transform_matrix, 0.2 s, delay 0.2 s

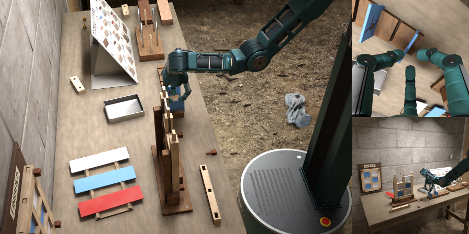R 573 1 902, 1 -9 -100, -9 99 -9, 26, tips 0 -22 153, 18 11 152, -18 10 152. Base. Camera 662 1165 1926, -6 -72 -70, -100 9 -2
matrix: -0.996 -0.093 0.007 0.573 -0.093 0.991 -0.094 0.001 0.002 -0.095 -0.996 0.902; gripper: 0.026; thumb: 0.000 -0.022 0.153; index: 0.018 0.011 0.152; middle: -0.018 0.010 0.152
base: 0.000 0.000 0.000

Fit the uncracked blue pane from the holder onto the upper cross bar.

matrix: -0.997 -0.078 0.010 0.574 -0.079 0.992 -0.097 -0.003 -0.002 -0.098 -0.995 0.894; gripper: 0.023; thumb: 0.000 -0.019 0.153; index: 0.016 0.010 0.152; middle: -0.016 0.009 0.152
